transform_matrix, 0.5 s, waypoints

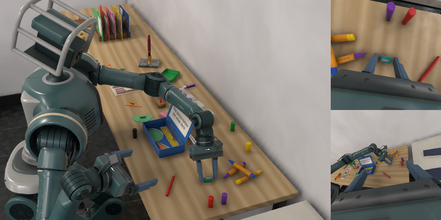R 305 -352 263, 73 62 -29, 58 -78 -23, 110. L 536 -125 18, 9 -41 -91, -98 -21 0, 43. Base. Camera 343 -1237 1020, 3 84 -54, 100 -4 0
right matrix: 0.367 0.580 0.727 0.305 0.004 -0.783 0.622 -0.352 0.930 -0.226 -0.290 0.263; gripper: 0.110
left matrix: 0.191 -0.978 0.086 0.536 -0.886 -0.209 -0.414 -0.125 0.423 0.003 -0.906 0.018; gripper: 0.043
base: 0.000 0.000 0.000

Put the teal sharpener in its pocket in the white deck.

left matrix: 0.189 -0.978 0.090 0.536 -0.886 -0.210 -0.413 -0.125 0.423 -0.002 -0.906 0.019; gripper: 0.000
